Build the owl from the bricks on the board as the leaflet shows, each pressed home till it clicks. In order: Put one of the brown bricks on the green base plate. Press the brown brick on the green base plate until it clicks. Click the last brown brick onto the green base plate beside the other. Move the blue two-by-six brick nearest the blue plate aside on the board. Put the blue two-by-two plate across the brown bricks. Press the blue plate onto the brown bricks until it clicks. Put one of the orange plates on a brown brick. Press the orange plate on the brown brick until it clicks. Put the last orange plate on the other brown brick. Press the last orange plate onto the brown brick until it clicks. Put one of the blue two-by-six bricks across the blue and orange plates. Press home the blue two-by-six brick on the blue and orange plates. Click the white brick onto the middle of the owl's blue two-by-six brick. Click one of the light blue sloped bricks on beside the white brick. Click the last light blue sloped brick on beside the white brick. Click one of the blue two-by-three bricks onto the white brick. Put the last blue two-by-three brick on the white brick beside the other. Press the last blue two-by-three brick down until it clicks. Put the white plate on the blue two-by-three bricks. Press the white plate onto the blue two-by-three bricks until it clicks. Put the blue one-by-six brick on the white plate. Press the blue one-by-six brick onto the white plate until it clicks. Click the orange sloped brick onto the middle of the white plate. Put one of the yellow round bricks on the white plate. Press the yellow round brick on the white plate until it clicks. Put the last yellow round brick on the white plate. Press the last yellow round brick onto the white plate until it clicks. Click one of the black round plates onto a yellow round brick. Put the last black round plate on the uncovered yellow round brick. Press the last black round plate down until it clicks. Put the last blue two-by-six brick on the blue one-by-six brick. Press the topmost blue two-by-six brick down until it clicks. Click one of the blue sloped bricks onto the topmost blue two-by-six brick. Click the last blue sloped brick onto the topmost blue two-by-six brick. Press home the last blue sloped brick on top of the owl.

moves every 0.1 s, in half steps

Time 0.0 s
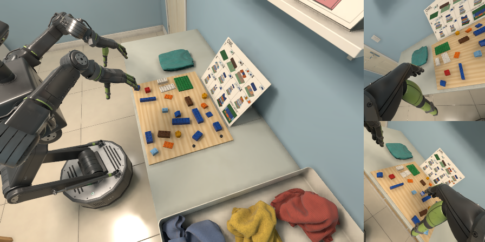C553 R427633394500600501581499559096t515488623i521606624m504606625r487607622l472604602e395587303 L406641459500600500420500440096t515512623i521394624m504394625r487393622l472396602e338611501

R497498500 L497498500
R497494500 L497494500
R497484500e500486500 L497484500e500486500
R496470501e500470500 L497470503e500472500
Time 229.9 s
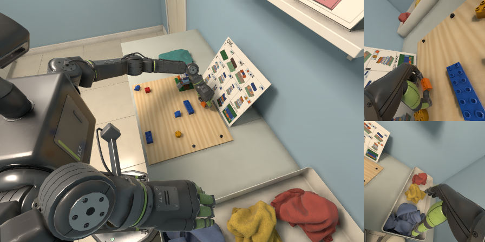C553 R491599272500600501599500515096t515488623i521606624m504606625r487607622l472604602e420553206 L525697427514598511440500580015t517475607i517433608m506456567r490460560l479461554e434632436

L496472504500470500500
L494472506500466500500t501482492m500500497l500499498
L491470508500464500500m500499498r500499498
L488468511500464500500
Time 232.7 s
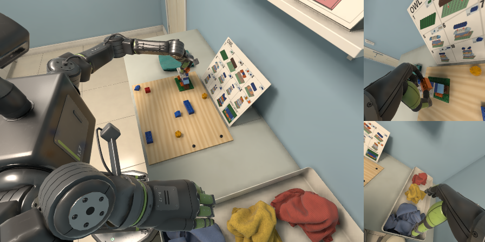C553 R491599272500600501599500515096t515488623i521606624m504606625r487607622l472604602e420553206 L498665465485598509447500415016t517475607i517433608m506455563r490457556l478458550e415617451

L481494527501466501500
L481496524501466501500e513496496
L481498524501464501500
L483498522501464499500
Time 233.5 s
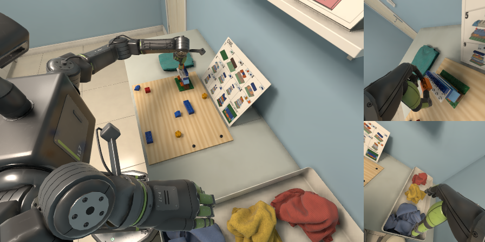C553 R491599272500600501599499515096t515488623i521606624m504606625r487607622l472604602e420553206 L491666475483598500499500400016t517475607i517433608m506455563r490457556l478458550e422619448

L494508506501464501500
L496508504500466500500
L497506503500474500500
L497504500500482500500
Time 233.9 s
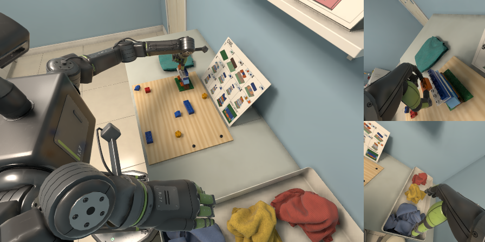C553 R491599272500600501599500515096t515488623i521606624m504606625r487607622l472604602e420553206 L490668476482598496523500403016t517475607i517433608m506455563r490457556l478458550e428620445

hold
hold
L499498499
hold
L499500499
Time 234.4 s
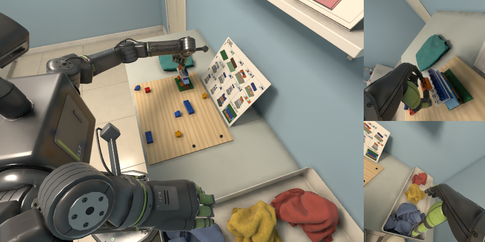C553 R491599272500600501599499515096t515488623i521606624m504606625r487607622l472604602e420553206 L490669476483598495527500404016t517475607i517433608m506455563r490457556l478458550e429620444

L499506499500500497500
L496514499
L496518499500500497500
L499518499
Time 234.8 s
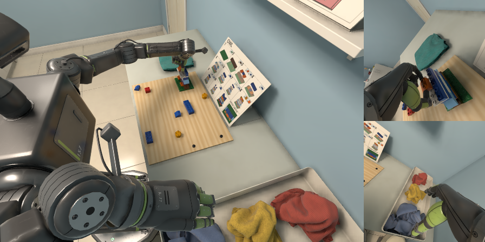C553 R491599272500600501599500515096t515488623i521606624m504606625r487607622l472604602e420553206 L490672476484599495527500404016t517475607i517433608m506455563r490457556l478458550e428622444

L499516499499500499500
L499512499
hold
hold
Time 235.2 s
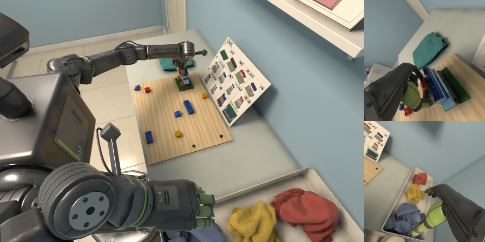C553 R491599272500600501599500515096t515488623i521606624m504606625r487607622l472604602e420553206 L490675476485599495527499404016t517475607i517433608m506455563r490457556l478458550e428623444

hold
L500496500
L500498500500502500500
hold
hold
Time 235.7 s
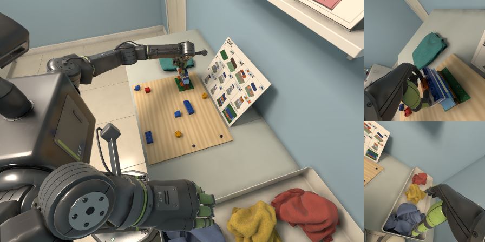C553 R491599272500600501599500515096t515488623i521606624m504606625r487607622l472604602e420553206 L490675476485599495526499403016t517475607i517433608m506455563r490457556l478458550e428623444

L499500499
L499502499
L499508499
L497514500
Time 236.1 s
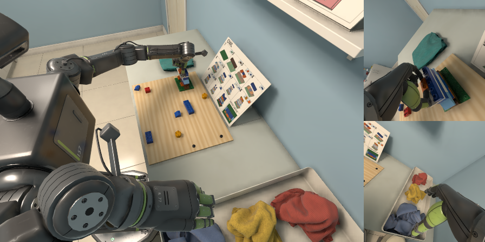C553 R491599272500600501599499515096t515488623i521606624m504606625r487607622l472604602e420553206 L490675476485599495526499403016t517475607i517433608m506455563r490457556l478458550e428623443

L497518500
L500522500
L497518500t500482493i504518491
L497514500
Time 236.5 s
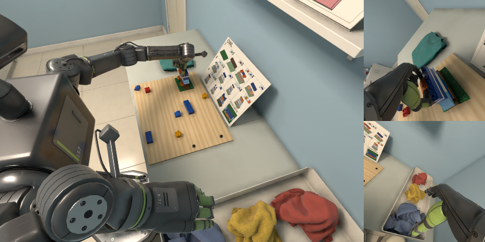C553 R491599271500600501599499515096t515488623i521606624m504606625r487607622l472604602e420553206 L490677476485599495527500404016t518475606i519433607m506455563r490457556l478458550e428624443

L499506501e503494503
L500498500
L500498500
hold
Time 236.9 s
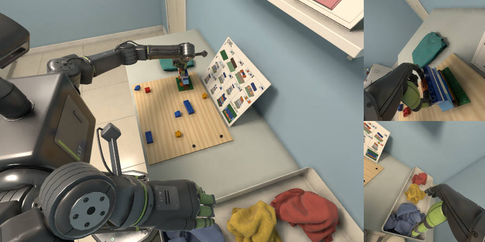C553 R491599272500600501599500515096t515488623i521606624m504606625r487607622l472604602e420553206 L490676476485599495527499404015t517475607i521434608m506455563r490457556l478458550e428623444

hold
hold
L499498499t500491496i499510496
L499496499t500501500i500501500
Lt500503500i500498500
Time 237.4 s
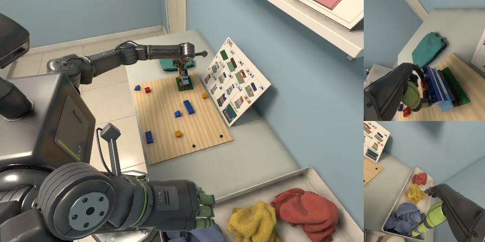C553 R491599272500600501599500515096t515488623i521606624m504606625r487607622l472604602e420553206 L490676476484599495526499403016t516475607i521433608m506455563r490457556l478458550e428623444

Lt500505501i501496500
Lt500505501i501496500
Lt500502500i500496500m500500501r500501501l500500501
Lt500500499m500500502
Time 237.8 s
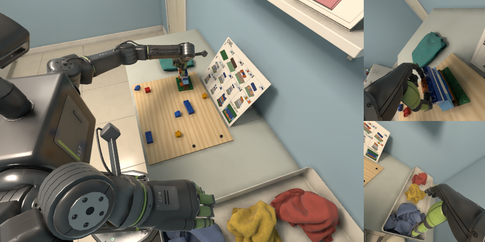C553 R491599272500600501599499515096t515488623i521606624m504606625r487607622l472604602e420553206 L490676476485599495526499403023t516480608i522429608m506455563r490457556l478458551e428623444

Ll500501501
L499488499r500500501
L499472499
L497464486500504500500i498500500m500501503r500501504l501501502
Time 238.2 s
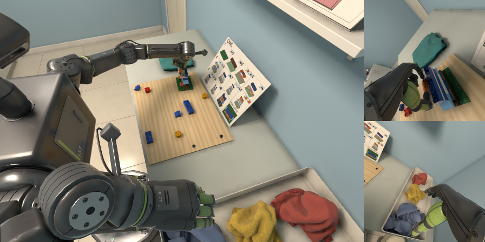C553 R491599272500600501599500515096t515488623i521606624m504606625r487607622l472604602e420553206 L490674476485599495526499403023t516480607i521427608m506455565r490458557l478459552e428622444

L497466462501512499500i497500500m500501505r500501504l502502503
L496476438501522499500m500500506l501501505
L493488418500532497500i497500500m500500506r500500502
L493498409500536497500r500500502l500501503
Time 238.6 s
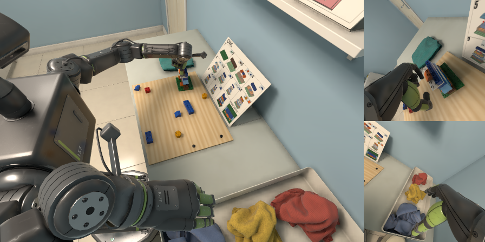C553 R491599272500600501599500515096t515488623i521606624m504606625r487607622l472604602e420553206 L490669464485599498510500401023t516480607i518427608m506456572r490459561l479461556e423622447

L493504407499538496500r500500502l500500502
L493506407499538496500m500500501r500500502e483506505
L495508408499536496500r500500502l501500502e491504503
L495512408499536496500r500500502e496508499
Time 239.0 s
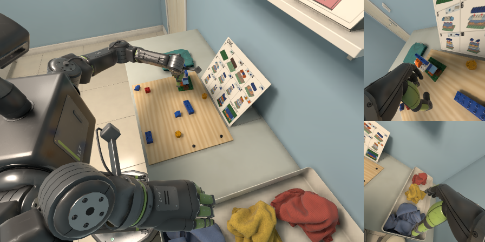C553 R491599272500600501599500515096t515488623i521606624m504606625r487607622l472604602e420553206 L489670444489599502482500402023t516480607i516427608m506456574r490459564l478461559e419623448

L493514409497538497500e499512496
L493514409497538497500r500501501e503514494
L493516409499538496500r500501501e510514490
L493516409499538496500
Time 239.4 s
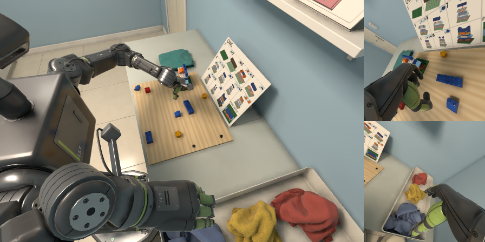C553 R491599272500600501599500515096t515488623i521606624m504606625r487607622l472604602e420553206 L488674424492600504454500411023t516480607i516427608m506456574r490460566l479461560e420626447

L493518412497536497500
L495520411497536497500
L493522412497538497500
L495524414497538497500
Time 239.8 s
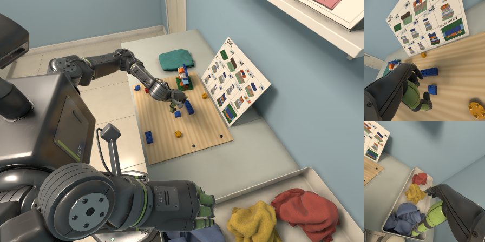C553 R491599272500600501599500515096t515488623i521606624m504606625r487607622l472604602e420553206 L487678406495600505434500425023t516480607i516427608m506456574r490460566l479461560e423631443

L493528415497538497500
L495530419494538497500e513520482
L494530428494536497500e510514485
L496532441497536497500
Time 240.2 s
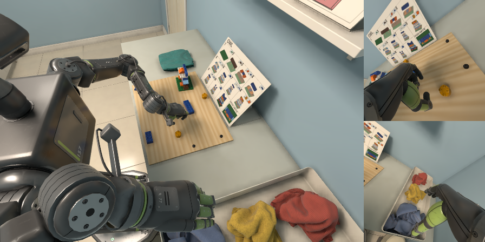C553 R491599272500600501599499515096t515488623i521606624m504606625r487607622l472604602e420553206 L487686386499600503413500450023t516480607i516427608m506456574r490460566l479461560e426636439

L497532456496538499500
L498528472496534499500
L497522486497524497500
L497514494497514497500
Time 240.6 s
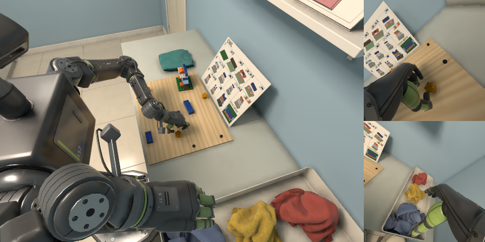C553 R491599272500600501599500515096t515488623i521606624m504606625r487607622l472604602e420553206 L487692379500600501404501473023t516480607i516427608m506456574r490460566l479461560e425637438

L496506499
hold
L499498501500500500500
hold
hold
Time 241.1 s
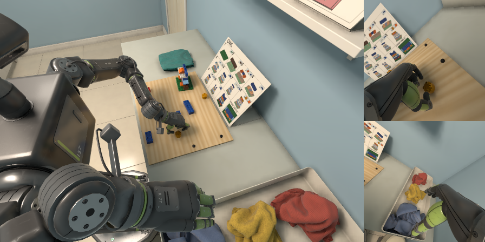C553 R491599272500600501599500515096t515488623i521606624m504606625r487607622l472604602e420553206 L486693379501600500403501475023t516480607i516427608m506456574r490460566l479461560e424637439

hold
L499508501499500501500t500501500i500498500
L499516504
L499520504
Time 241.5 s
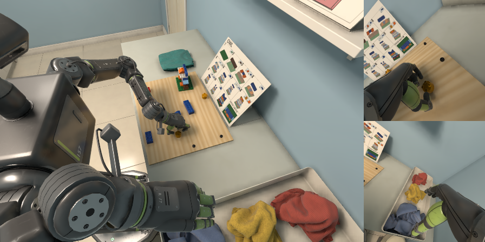C553 R491599272500600501599500515096t515488623i521606624m504606625r487607622l472604602e420553206 L486696379500600500403500475024t516481607i516425608m506456574r490460566l479461560e423638439

L499518501
L499514499
L497510500
hold
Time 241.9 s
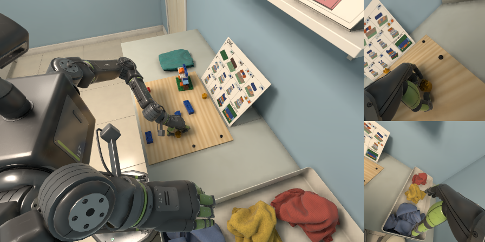C553 R491599272500600501599500515096t515488623i521606624m504606625r487607622l472604602e420553206 L486699379500600500403500475025t516481607i516425608m506456574r490460566l479461560e423639438

hold
hold
Lt501494500i501505500
hold
Li500505500
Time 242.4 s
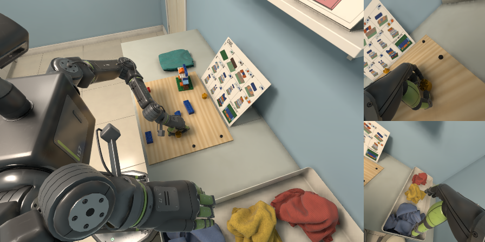C553 R491599272500600501599500515096t515488623i521606624m504606625r487607622l472604602e420553206 L486699379500600500403500475018t517476607i517430608m506456574r490460566l479461560e423639438

Lt500498499i500505500
Li500505500
Lt500500499i501503499r500500499l500499499
Lt500496498i501505497m500500497r500500497l500500498
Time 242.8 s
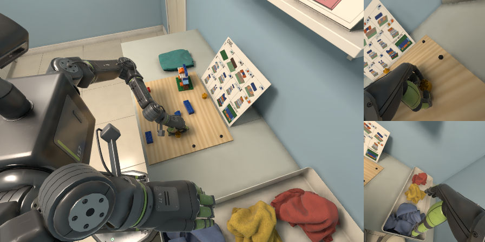C553 R491599272500600501599500515096t515488623i521606624m504606625r487607622l472604602e420553206 L486699379500600500403500475016t517476606i517433608m506456574r490460565l479461559e423639438

Lt500492497i501507496l501500497
Lm500500497r500500497l501500497
Lt501491498i502509497m500500497r500500497
L499490501m500500497r500500497l500500497
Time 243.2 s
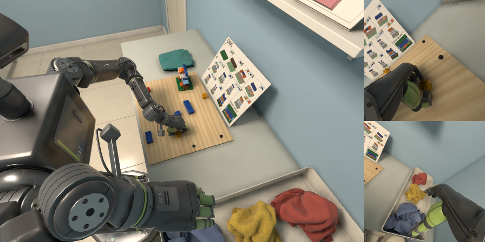C553 R491599272500600501599500515096t515488623i521606624m504606625r487607622l472604602e420553206 L486699379500600500403500475015t517475606i518433607m506456570r490460562l479461556e423639438

L499472501m500500497r500500497
L500456514500496500500t501491497m500500497r500499497l500499498e505476511
L499444534500488500500
L499438557500482500500m500500497r500499498l500499498
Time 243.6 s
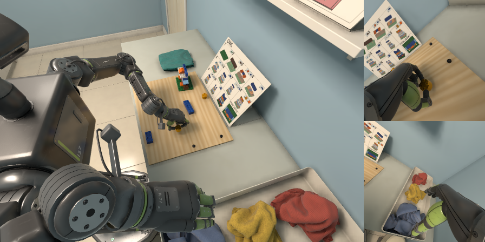C553 R491599272500600501599500515096t515488623i521606624m504606625r487607622l472604602e420553206 L487689384500600500405500470015t517474607i518433608m506456566r490459558l479460553e422635441

L500438578500478500500
L500444592501476501500
L501450599501476501500i501510496m500499498r500499499l500499499
L499456600500476500500
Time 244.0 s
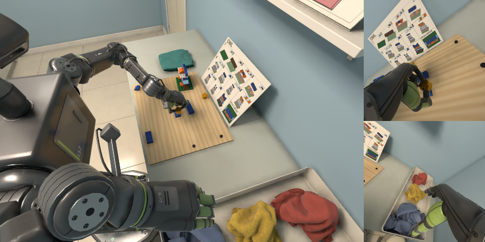C553 R491599272500600501599500515096t515488623i521606624m504606625r487607622l472604602e420553206 L487677405500600500412500453015t517474607i518433608m506456563r490458557l478459551e414625449

L501462602500476500500
L502464603500474500500r499499499e459454523
L502466603500474500500
L501470605500476500500
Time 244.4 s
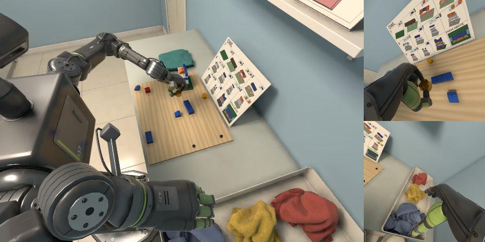C553 R491599272500600501599499515096t515488623i521606624m504606625r487607622l472604602e420553206 L487670427500600500422499437015t517474607i517433608m506455563r490458556l478459551e405616454

L501474605500476500500
L499476606503476500500
L499478606503476500500
L501480608500476500500
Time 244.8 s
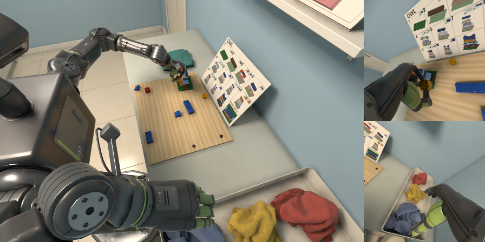C553 R491599272500600501599499515096t515488623i521606624m504606625r487607622l472604602e420553206 L487665451499600500435499424015t517474607i517433608m506455563r490458556l478459551e399611456

L502484606500476500500
L502488606501474499500
L501492602501474499500
L501500591501476499500
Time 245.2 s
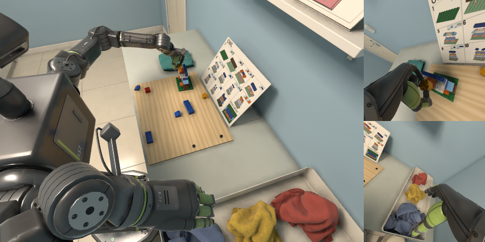C553 R491599272500600501599499515096t515488623i521606624m504606625r487607622l472604602e420553206 L488664475500600499451499413015t517474607i517433608m506455563r490458556l478459551e399610456

L500506575501476499500
L499512554503480500500
L499518531501484501500e517502498
L500516514e513498499
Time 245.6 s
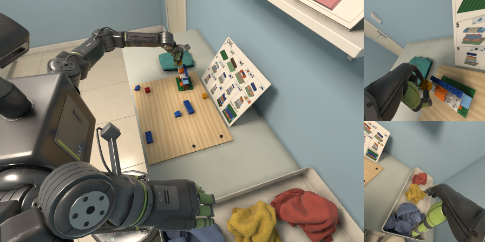C553 R491599272500600501599500515096t515488623i521606624m504606625r487607622l472604602e420553206 L488667485499600499464499407015t517474607i517433608m506455563r490458556l478459551e402611455

L500504503501496499500e501504499
Le499506499
L497498497
hold
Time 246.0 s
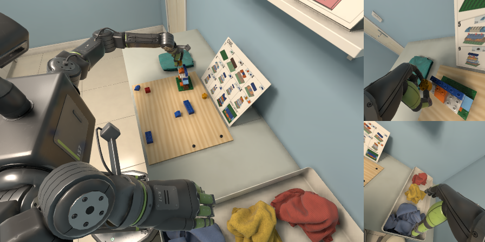C553 R491599272500600501599499515096t515488623i521606624m504606625r487607622l472604602e420552206 L488668486500600500464500407015t517474607i517433608m506455563r490458556l478459551e403612455

hold
L499504496500502500500
L500510494
L502516493500502500500
L501518496
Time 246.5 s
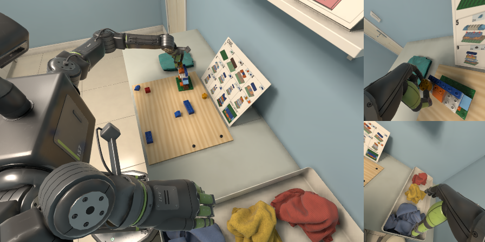C553 R491599272500600501599500515096t515488623i521606624m504606625r487607622l472604602e420553206 L489670485500600500463500407015t517474607i517433608m506455563r490458556l478459551e403613455

L500514497
L499508499
hold
L499500496
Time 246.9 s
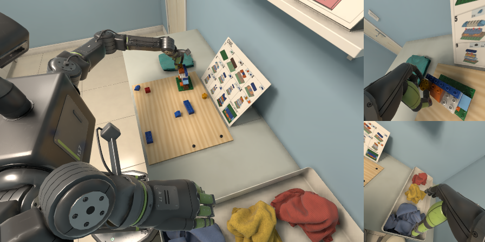C553 R491599272500600501599500515096t515488623i521606624m504606625r487607622l472604602e420553206 L489673485499600500463500407015t517474607i517433608m506455563r490458556l478459551e403614455

L499498496
hold
hold
hold
L500498500497500500500
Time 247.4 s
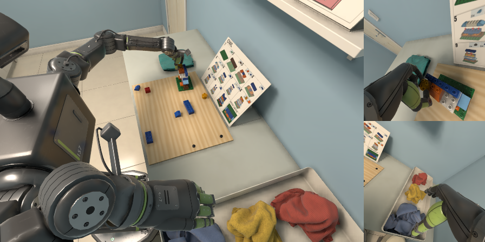C553 R491599272500600501599500515096t515488623i521606624m504606625r487607622l472604602e420553206 L489673485499600500463499407015t517474607i517433608m506455563r490458556l478459551e404614455

hold
L501498499
L500498497
L499500499
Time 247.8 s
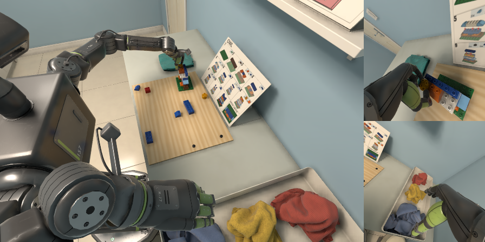C553 R491599272500600501599500515096t515488623i521606624m504606625r487607622l472604602e420553206 L489674485500600499463498407015t517474607i517433608m506455563r490458556l478459551e404614454

L499502499
L499502499
L497502497
hold
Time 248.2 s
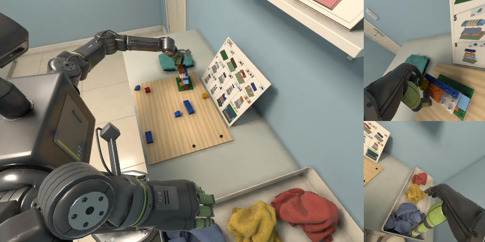C553 R491599272500600501599499515096t515488623i521606624m504606625r487607622l472604602e420553206 L489674485500600499463499407015t517474607i517433608m506455563r490458556l478459551e404614454

hold
Lt500493498i501507497
Lt500498499i500503499
L499500499t500501500i500499500
Lt500504500i500497500
Lt500506501i500496500
Lt500504500
Li500497500m500500501r500500501l500500501
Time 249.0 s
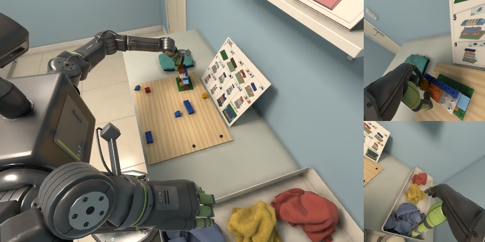C553 R491599272500600501599500515096t515488623i521606624m504606625r487607622l472604602e420553206 L489675485499600499463498407022t517480607i517429608m506455563r490458556l478459551e404614454

hold
L497494497m500501505r500501502l500500503
L497486497t499499500i499500500m500500506r500502506l500500503
L499478499m500500506l501502505
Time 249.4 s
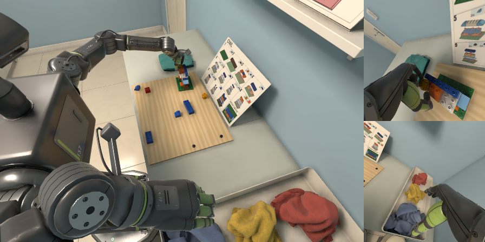C553 R491599272500600501599500515096t515488623i521606624m504606625r487607622l472604602e420553206 L489673484499600499463498407023t517480607i517427608m506456568r490459561l478459554e404614454

L499476499m500500506r500500504l501501503
L499476499r500499503
L499484499r500500502l500500502
Lm500500501r500500502
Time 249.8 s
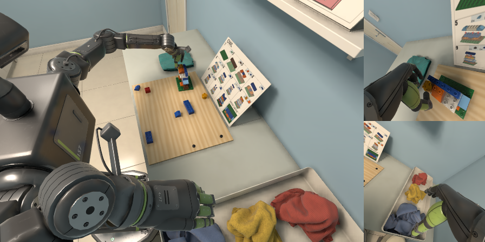C553 R491599272500600501599500515096t515488623i521606624m504606625r487607622l472604602e420553206 L489670485500600499463499407022t516479607i516427608m506456573r490459565l478460558e404613455

Lm500500501
Lr500500501
Lt499505500i499494500l501501501
Lt499511510i498486514
Lt499515516i499486517
Lt498512515
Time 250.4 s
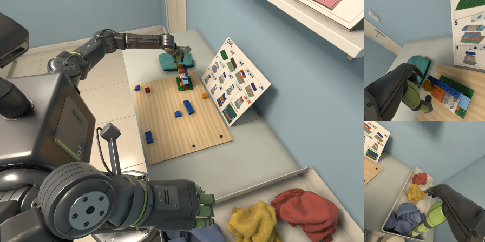C553 R491599272500600501599500515096t515488623i521606624m504606625r487607622l472604602e420553206 L489670485500600499463498407039t516489617i514413621m506456574r490459566l479461559e404613455

Lt501507507i501496504
L499496499t502503502
Lt501502501i500498501
hold
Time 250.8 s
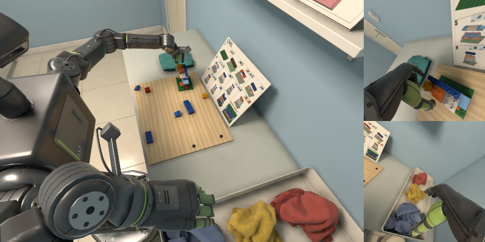C553 R491599272500600501599500515096t515488623i521606624m504606625r487607622l472604602e420553206 L489670485499600499463498407049t516497624i515409625m506456574r490459566l479461559e404613455

L499496499t499501500
L499486499t499500500
L499474499
L499468501
